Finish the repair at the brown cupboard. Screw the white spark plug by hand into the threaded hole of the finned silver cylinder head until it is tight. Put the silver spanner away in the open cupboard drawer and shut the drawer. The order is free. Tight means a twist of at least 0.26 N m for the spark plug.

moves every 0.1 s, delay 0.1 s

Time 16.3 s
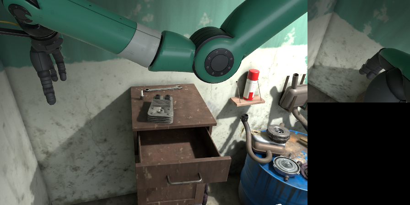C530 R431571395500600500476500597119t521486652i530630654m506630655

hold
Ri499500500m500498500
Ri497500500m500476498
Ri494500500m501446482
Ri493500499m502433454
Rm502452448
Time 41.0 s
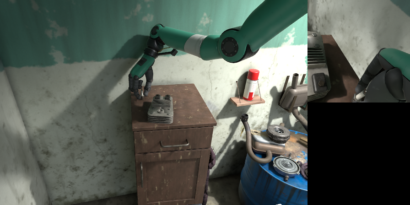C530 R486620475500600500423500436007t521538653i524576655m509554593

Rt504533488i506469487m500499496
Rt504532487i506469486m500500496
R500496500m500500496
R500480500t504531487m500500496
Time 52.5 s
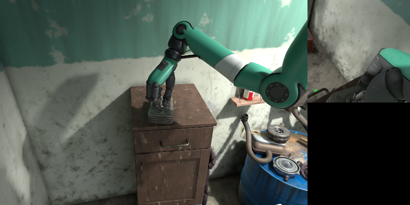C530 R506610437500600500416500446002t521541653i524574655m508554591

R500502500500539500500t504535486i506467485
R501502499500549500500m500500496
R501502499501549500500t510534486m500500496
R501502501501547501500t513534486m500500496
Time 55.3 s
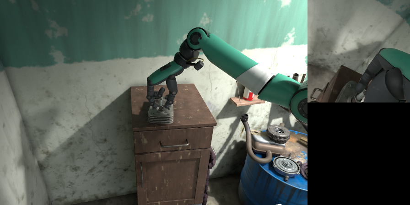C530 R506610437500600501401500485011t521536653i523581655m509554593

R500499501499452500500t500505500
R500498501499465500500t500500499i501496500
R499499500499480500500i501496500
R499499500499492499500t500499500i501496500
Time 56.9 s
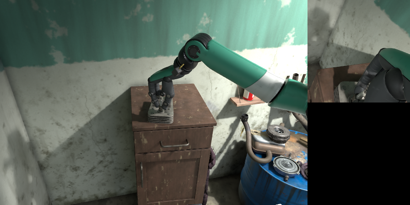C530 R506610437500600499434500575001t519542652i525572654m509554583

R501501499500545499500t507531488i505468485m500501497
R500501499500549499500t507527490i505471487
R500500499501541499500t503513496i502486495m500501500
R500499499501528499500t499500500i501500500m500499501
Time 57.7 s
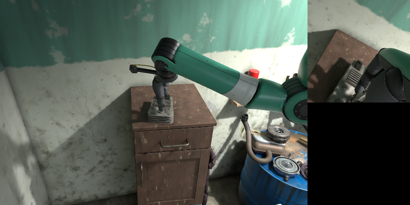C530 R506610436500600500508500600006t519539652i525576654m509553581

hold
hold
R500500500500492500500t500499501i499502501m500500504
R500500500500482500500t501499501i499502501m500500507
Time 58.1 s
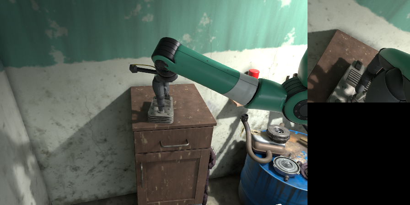C530 R506610436500600500503500600009t520537651i525578654m509553582

R501501500500468500500i499502501m500500508
R500500500500456500500t501499501i499502500m500500503
R500499500500453501500t501499501m500500503
R500500501500455501500m500500503
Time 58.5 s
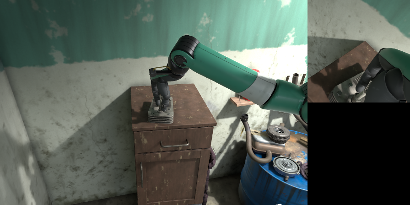C530 R506610436501600500446501584011t521535653i523580655m509553589

R500500501500457501500
R500499501499458501500m500501502
R500499501499458501500m500501502
R499500501499457501500
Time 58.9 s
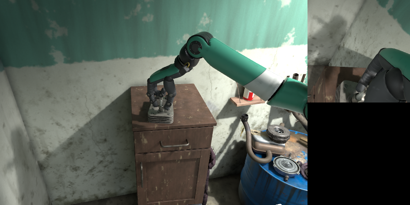C530 R506610437501600500406500534012t521535653i523581655m509554592

R499500500499455500500
R500499500499452500500t500505500i500496500
R500499501499448500500
R499499501499454500500t500505500
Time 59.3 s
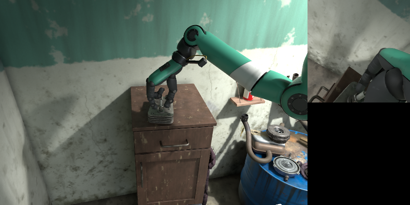C530 R506610437500600501408500462008t521538653i523578655m509554593

R499499501499469500500t500504500i500496500
R500499500499483499500t500499500
Ri500496501
R500500500499503499500t501507498i501495498m500500499
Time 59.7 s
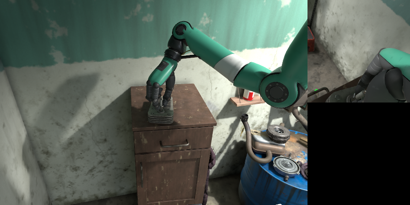C530 R506610437500600500424500435006t521538653i524575655m509554593

R500500500499511500500t502521494i503482494m500500497
R500501500500525500500t503533488i505471487m500499496
R501502500501541500500t504535486i506468485m500499496
R501502499500549500500t505535485m500500496
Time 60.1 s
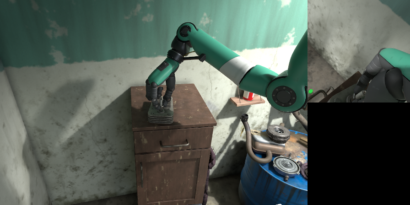C530 R506610437501600500405501468000t518543652i530572654m509553589

R501502499500549500500t509534486i501469485m500500496
R500502500501547500500t512534486m500500496
R501502500501545501500m500500496
R501502500501543501500
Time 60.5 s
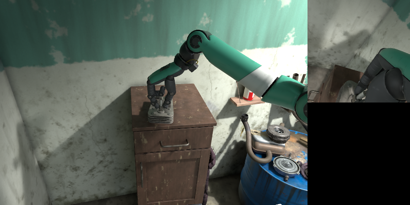C530 R506610437500600499408501539000t517542653i524572654m509554584

R501502500501542500500t511535485i506469485m500500496
R501502500501542500500
R501502499501542500500
R500502499501546499500t511535485m500501498
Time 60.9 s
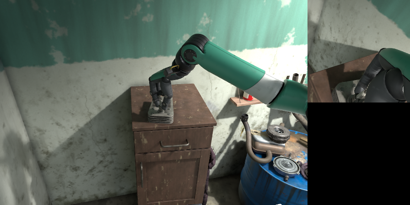C530 R506610437499600499450500586000t518543652i525573654m509554581

R500501499500548499500t509528489i504474489m500501499
R500500499500539499500t503511497i501490497
R500499500501525499500t499500500i501500500m500499501
R500499500501512499500t499499500i501501500
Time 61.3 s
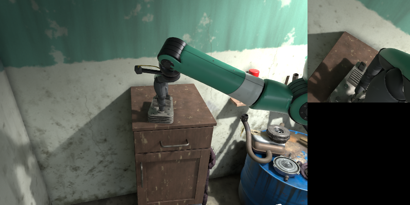C530 R506610437499600500504500600003t519542653i524574655m509554580

Rt499499500i500501500
R500499500500494499500t500498499i499501499
R500499500500485500500t501495500i499504500m500500502
R500500500499470500500t502494500i499506500m500500507
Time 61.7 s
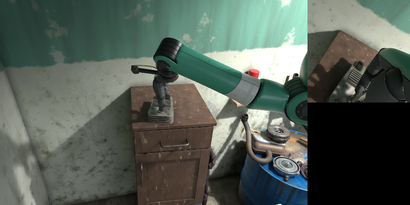C530 R506610437500600500497500600006t518539653i524577654m509554581

R500500500499456500500t502496500m500500508
R500500500500452501500t502499500i499502500m500500508
R500499500500455501500m500500503
R500499501500457501500m499500503
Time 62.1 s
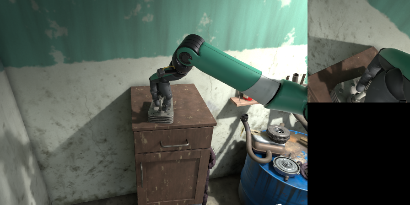C530 R506610436501600500434501576012t521535653i523582655m509553590

R500499501500457501500m499501502
R500499501500458501500
R499500501499457501500m500501502
R499500500499455501500
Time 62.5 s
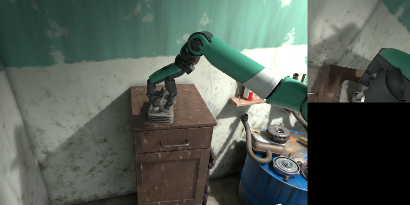C530 R506610437501600500402501520012t521535653i523581655m508554592

R499499500499452500500t500504500i500495500
R499499501499448500500
R499499501499453500500
R500499500499467500500t500503500i500495500
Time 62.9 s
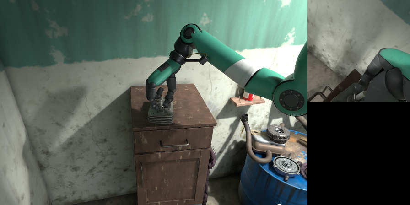C530 R506610437499600501414500449007t521538653i523577655m508554593

R500499500499482499500t500498500i500495500
R500499501499493499500i500495500
R500500500499502499500t501504499i501495498
R501500500500510500500t502519495i503482493m500500497
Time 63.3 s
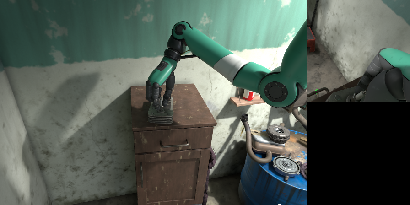C530 R506610437500600500422500437006t521538653i524574655m508554593

R501501500500523500500t504531489i506471487m500499496
R501502500500540500500t504533487i506467485
R501502500500549500500i507467484m500500496
R501502500500550500500m500500496
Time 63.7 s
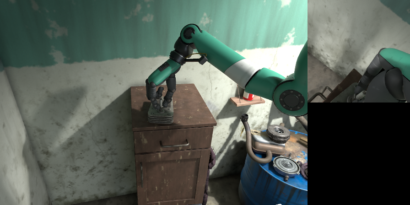C530 R506610437501600499401500485001t519542652i524572654m508554589

R501502500501548500500m500500496
R501502500501545500500t507532487i506468485m500500496
R501502500501543501500
R501502499501542501500m500500496
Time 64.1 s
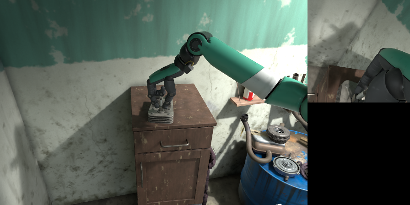C530 R506611437500600499415501552001t519542652i525572654m509554583

R501502499501542500500
R501502499501542499500t508532487m500501497
R501502499500546499500
R500501499500549500500t507527490i504472488
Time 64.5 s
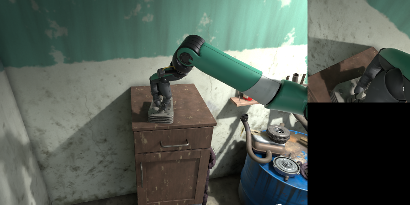C530 R506611437500600499474501597002t518542652i525572654m509555580

R500500499501540500500t503512497i501488496
R500499499501526499500t500499500i500501500m500499501
R500499499500513499500t500499500i500501500
R500499499500505499500t500498500i500501500
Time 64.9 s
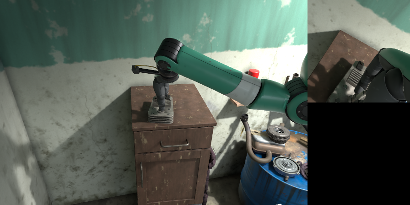C530 R506610437499600500507500600004t518540652i525575655m509554580

Rt500498500i500501500
Rt501496500i500504500m500500501
Rt502496500i499505499m500500506
Rt502497501i498505500m500500508
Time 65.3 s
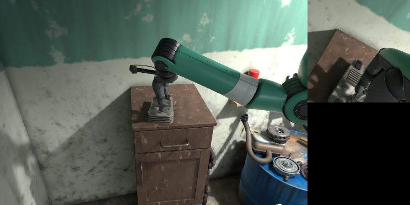C530 R506610436500600500508500600010t519536652i525579654m509554584

Rt502499501i498502500m500500508
R500500500500494500500m500500506
R500500500500485500500m500500503
R500500501500471500500t501500500m500501503
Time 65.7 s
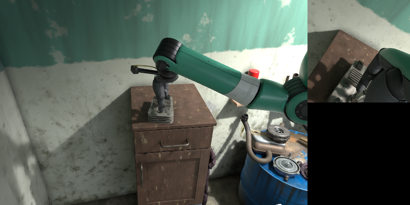C530 R506610436501600500497500600011t521536653i523581655m509554591

R500500501499457500500
R500500500499453501500
R500499500500455502500
R500499501500456501500
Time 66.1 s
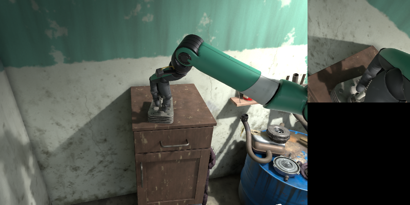C530 R506610436501600500436501577012t521536653i523581655m509555593

R500499501500457501500
R499499501500459501500
R500499501500458501500
R499500501499455501500
